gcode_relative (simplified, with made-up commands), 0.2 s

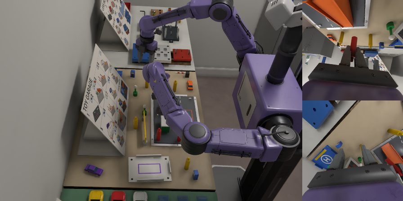R 540 -339 123, 0 1 -100, -88 48 0, 52. L 465 -196 122, -20 -64 -74, 95 -30 0, 17. Base. Camera 549 908 1058, -3 -72 -69, -100 -1 6

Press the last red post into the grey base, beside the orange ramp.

T2 G91 G1 X3.7 Y51.0 Z-5.9 A-0.3 B-0.3 C-5.3 S0.0
